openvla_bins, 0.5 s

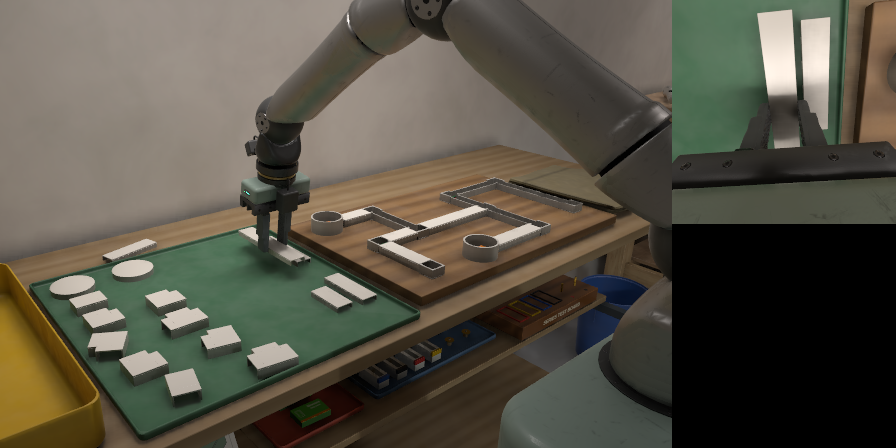R -111 30 1093, -10 88 46, 78 -22 58, 29. Camera 477, 1 -93 -37

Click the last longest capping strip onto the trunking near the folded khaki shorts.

199 88 154 128 128 128 46
